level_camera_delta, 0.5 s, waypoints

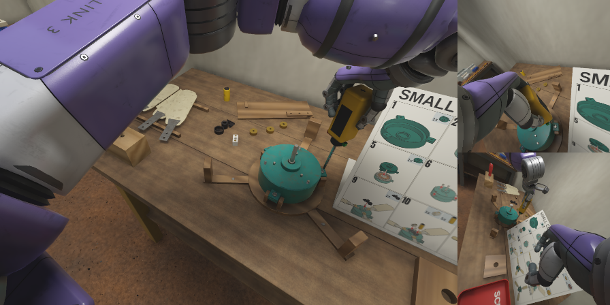R 478 170 55, 0 100 0, -34 0 94, 16, tips 17 25 106, 17 69 108, 6 44 74, -10 40 66. L 237 264 348, 7 100 4, 39 1 -92, 36, tips 16 -19 125, 22 -71 126, 4 -70 125, -11 -66 121. Base. Head 32 47. Camera 491, 0 73 68, 100 0 0

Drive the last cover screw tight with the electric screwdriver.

R500499500500500500501t500500500i500500500m500500500r500500500 L499499499500470501485t502471492i499516496m500509497r500501500 B500500500
